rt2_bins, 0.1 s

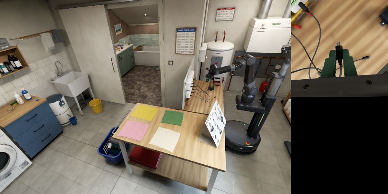R 592 98 284, 22 -25 -94, -65 -76 5, 13. Base. Camera 601 1948 1252, 37 -74 -56, -92 -39 -9

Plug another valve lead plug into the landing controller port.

0 142 131 137 124 118 153 254 128 128 128
